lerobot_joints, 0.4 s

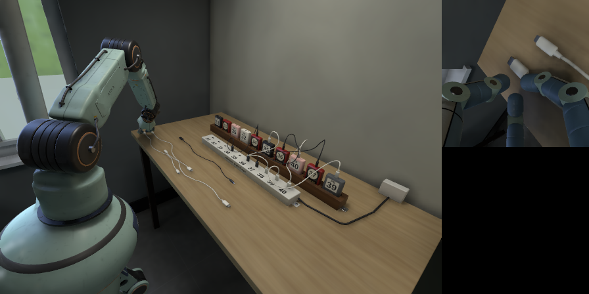R joints -51 55 87 94 24 54, 342 619 39, 0 70 -71, -1 -71 -70, 14, tips 0 -15 147, 13 7 146, -13 8 146. Torso joints 314. Base. Camera 25 -559 556, 53 70 -48, 81 -59 3
{"j1.pos": -51.0, "j2.pos": 54.9, "j3.pos": 87.4, "j4.pos": 94.1, "j5.pos": 23.5, "j6.pos": 53.5, "grip.pos": 10, "thumb_x.pos": 0.0, "thumb_y.pos": -15.2, "thumb_z.pos": 146.6, "index_x.pos": 13.2, "index_y.pos": 7.3, "index_z.pos": 146.5, "middle_x.pos": -13.0, "middle_y.pos": 7.6, "middle_z.pos": 146.4, "t1.pos": 314.4, "forward.pos": 0.0, "left.pos": 0.0, "turn_left.pos": 0.0}

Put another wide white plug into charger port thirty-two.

{"j1.pos": -50.8, "j2.pos": 58.2, "j3.pos": 84.2, "j4.pos": 94.3, "j5.pos": 23.7, "j6.pos": 53.0, "grip.pos": 10, "thumb_x.pos": 0.0, "thumb_y.pos": -14.9, "thumb_z.pos": 146.8, "index_x.pos": 13.1, "index_y.pos": 7.2, "index_z.pos": 146.5, "middle_x.pos": -13.0, "middle_y.pos": 7.2, "middle_z.pos": 146.3, "t1.pos": 314.4, "forward.pos": 0.1, "left.pos": 0.1, "turn_left.pos": 0.0}
